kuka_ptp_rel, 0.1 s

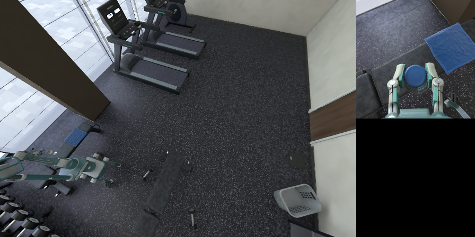R joints -8 34 117 -112 32 -36, 587 -18 860, 64 -40 -65, -53 -85 1, 30. Base. Camera -1491 -311 2624, 16 -42 -89, -95 -32 -2

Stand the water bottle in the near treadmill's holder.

PTP_REL {A1 1.49, A2 -2.29, A3 0.59, A4 2.73, A5 0.07, A6 -3.04}
GRIP(20.3)
